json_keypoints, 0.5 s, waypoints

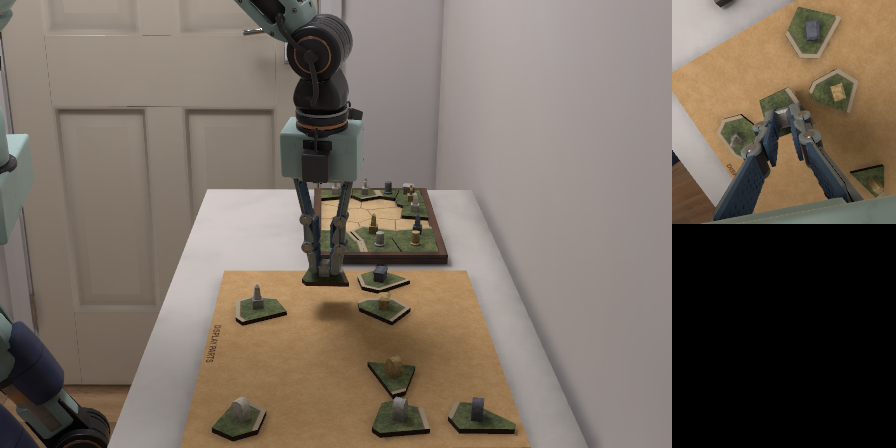R 510 -185 86, 4 10 -99, 94 -35 0, 15. Base. Camera 331 -1270 553, 16 92 -36, 99 -17 1
{"arm": {"points": [504.8, -196.7, 205.5, 493.2, -178.8, 86.1, 525.8, -191.1, 86.2]}, "base": [0.0, 0.0, 0.000]}

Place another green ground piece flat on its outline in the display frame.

{"arm": {"points": [574.8, -79.8, 226.4, 576.7, -60.4, 107.0, 593.2, -85.0, 107.0]}, "base": [0.0, -0.2, 0.000]}
